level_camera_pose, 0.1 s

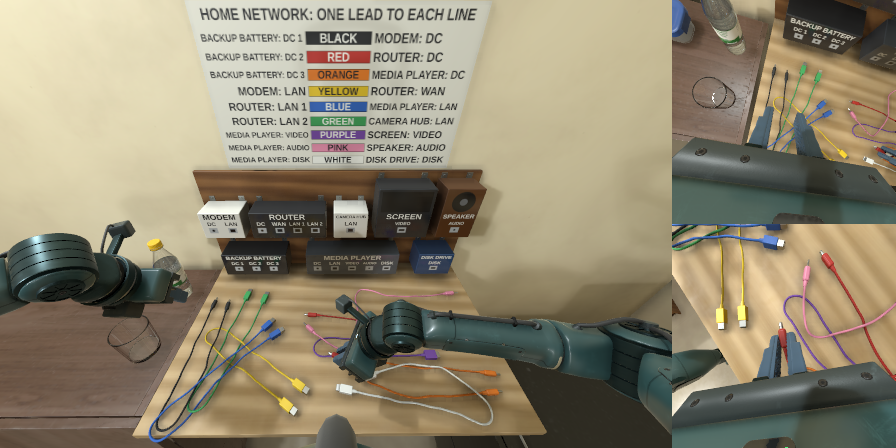R 11 527 261, -46 87 20, 40 0 92, 10. L -319 371 296, -1 87 49, 100 0 1, 30. Base. Head 0 34. Camera 587, 0 56 83, 100 0 0
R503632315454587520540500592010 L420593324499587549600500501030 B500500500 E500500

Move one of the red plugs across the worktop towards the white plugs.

R496639313456587523546499589000
